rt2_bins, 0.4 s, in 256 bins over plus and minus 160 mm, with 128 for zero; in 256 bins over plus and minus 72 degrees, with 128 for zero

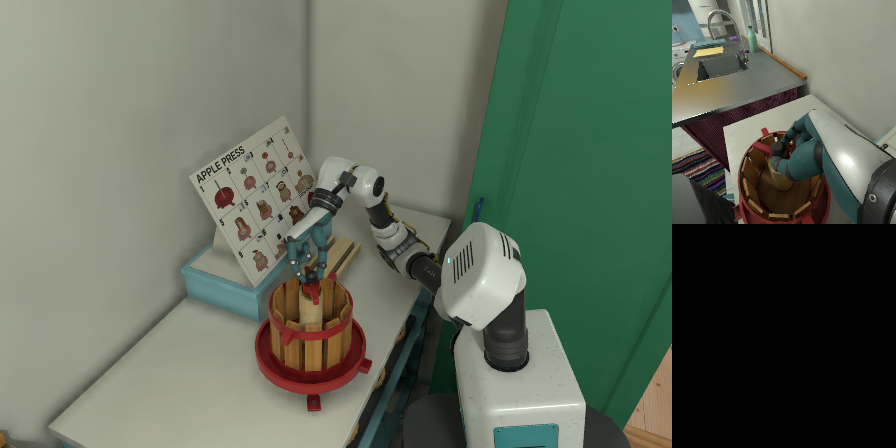R 422 -215 1087, -26 57 -78, 91 42 1, 8, tips 17 32 124, 16 64 125, 6 45 63, -10 41 57, -20 38 55. Base. Camera 337 575 1727, 4 -84 -55, -100 -7 3

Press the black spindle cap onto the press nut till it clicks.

0 127 128 129 128 128 128 231 129 116 131 127 139 131 128 128 128 128 128 128 127 128 128 128 128 128
